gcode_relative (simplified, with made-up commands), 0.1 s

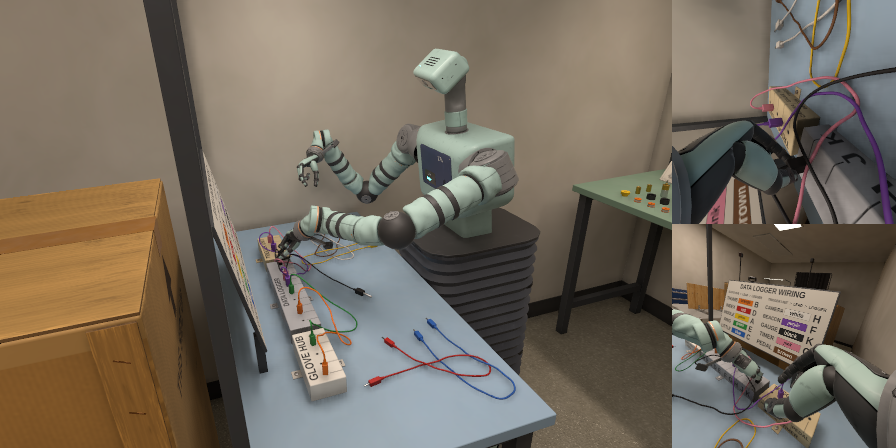R 439 -244 1058, 1 64 -77, 95 24 21, 14, tips 13 21 105, 13 58 105, 6 36 63. L 592 -70 893, 65 3 -76, -6 100 0, 2, tips 9 -30 103, 13 -50 105, 5 -38 53. Base. Camera 760 1171 1535, -25 -88 -40, -95 29 -5

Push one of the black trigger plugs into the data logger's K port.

T1 G91 G1 X0.0 Y0.0 Z0.0 A0.0 B0.0 C0.0 S13.9
T2 G91 G1 X-0.4 Y-0.2 Z3.8 A0.0 B0.0 C0.0 S0.0
